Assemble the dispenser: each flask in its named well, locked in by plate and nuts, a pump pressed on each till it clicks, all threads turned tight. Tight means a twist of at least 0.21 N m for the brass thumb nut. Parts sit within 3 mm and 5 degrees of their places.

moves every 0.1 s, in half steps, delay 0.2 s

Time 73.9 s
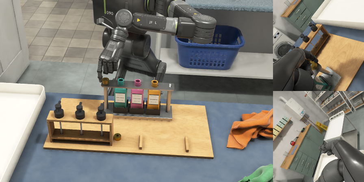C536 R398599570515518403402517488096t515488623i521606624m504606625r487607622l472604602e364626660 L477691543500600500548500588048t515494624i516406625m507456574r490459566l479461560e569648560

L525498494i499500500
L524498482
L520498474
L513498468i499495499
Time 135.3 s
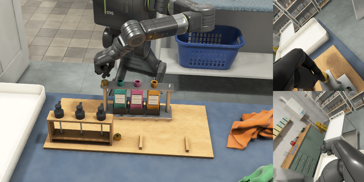C536 R398599570515518403402517488096t515488623i521606624m504606625r487607622l472604602e364626660 L476685530500600501599500488000t509447619i519463619m506455568r490460559l479460554e567637561

L500498502500498500500t508485494i503510493m500500498
L500498502500492500500t506500501i500495500m500501501r500501502l501501501
L500498502500484500500t505523506i498472505m500502504r500501506l501502503
L500498502500476500500t503530506i498465505m500500504l500501506
L502498501500468500500t503531506i498465506m500499504e515480511
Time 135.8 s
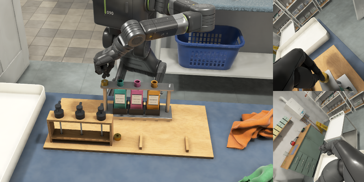C536 R398599570515518403402517488096t515488623i521606624m504606625r487607622l472604602e364626660 L476685530500600501600500491000t509449620i519462619m506455567r490459558l479460552e567637561

L500498502500462500500t503523502i498478502m500500505r500500502l500500502
L500498500498460500500t502511500r500500502l500500502
L500498500498460500500t502505499m500501502
L500496500500460500500i499499501r500500502
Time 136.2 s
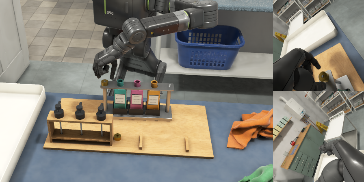C536 R398599570515518403402517488096t515488623i521606624m504606625r487607622l472604602e364626660 L476685530500600501599500512023t512479626i517426624m506455572r490460563l479461558e570633563

L500496502500460500500
L500496502500460500500e494464510
L500498502500460500500t501500499
L498498500500460500500
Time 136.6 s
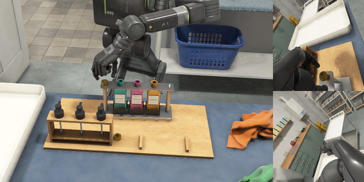C536 R398599570515518403402517488096t515488623i521606624m504606625r487607622l472604602e364626660 L476685530500600500591500542030t514484625i516422625m506456574r490460566l478461559e571627566

L498498500500460498500
L500496500500460498500
L500496502498460500500
L500498502498460500500
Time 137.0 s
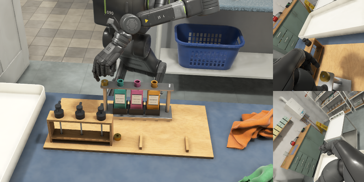C536 R398599570515518403402517488096t515488623i521606624m504606625r487607622l472604602e364626660 L475685530500600500575499566029t514483624i516422625m506456574r490460566l478461559e568621566

L500498502500462500500
L500498500500466500500e473480500
L500498500500474500500
L500498502500482500500
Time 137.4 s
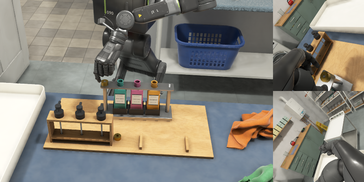C536 R398599570515518403402517488096t515488623i521606624m504606625r487607622l472604602e364626660 L475685530500600500555500584029t514484624i516422625m506456574r490460566l478461559e564618567

hold
hold
hold
hold
